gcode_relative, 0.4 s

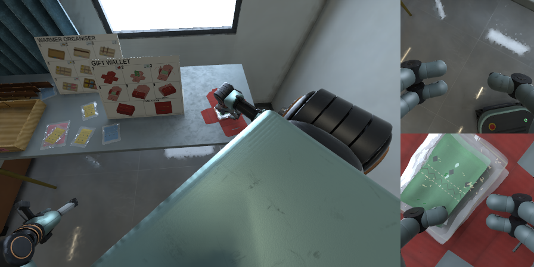R 406 -533 801, 4 -33 -94, -95 -29 6, 38, tips 0 -28 129, 12 27 131, -12 27 130. L 468 253 934, 56 -12 -82, -21 -98 0, 40, tips 0 29 130, 12 -28 131, -12 -28 131. Base. Camera 102 -46 1548, 37 -34 -87, -68 -74 0

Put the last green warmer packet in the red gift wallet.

T1 G91 G1 X0.8 Y-1.1 Z23.5 A-2.0 B-2.5 C3.1 S37.6
T2 G91 G1 X0.0 Y0.0 Z0.0 A0.0 B0.0 C0.0 S40.1
